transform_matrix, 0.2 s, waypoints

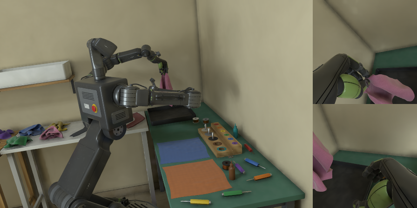R 484 -24 165, 42 57 -71, 83 -56 5, 56, tips 15 12 124, 21 82 125, 4 82 126, -12 83 122, -27 85 110. L 604 106 325, 10 0 -99, -99 6 -10, 0, tips 17 -50 121, 23 -59 126, 3 -53 126, -13 -49 122, -27 -50 109. Base. Camera -694 -1220 663, 64 71 -29, 71 -69 -12
right matrix: 0.365 0.829 0.423 0.484 0.606 -0.556 0.568 -0.024 0.707 0.050 -0.706 0.165; gripper: 0.056; thumb: 0.015 0.012 0.124; index: 0.021 0.082 0.125; middle: 0.004 0.082 0.126; ring: -0.012 0.083 0.122; little: -0.027 0.085 0.110
left matrix: -0.061 -0.993 0.100 0.604 -0.998 0.061 -0.003 0.106 -0.003 -0.100 -0.995 0.325; gripper: 0.000; thumb: 0.017 -0.050 0.121; index: 0.023 -0.059 0.126; middle: 0.003 -0.053 0.126; ring: -0.013 -0.049 0.122; little: -0.027 -0.050 0.109
base: 0.000 0.000 0.000

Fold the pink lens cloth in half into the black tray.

right matrix: 0.379 0.792 0.478 0.487 0.561 -0.608 0.562 -0.020 0.736 0.055 -0.675 0.160; thumb: 0.015 0.012 0.125; middle: 0.004 0.082 0.125; ring: -0.013 0.083 0.122
left matrix: 0.000 -0.994 0.105 0.602 -1.000 0.001 0.009 0.097 -0.009 -0.105 -0.994 0.331; thumb: 0.020 -0.078 0.103; index: 0.019 -0.033 0.115; middle: 0.004 -0.042 0.120; ring: -0.013 -0.048 0.122; little: -0.027 -0.051 0.109
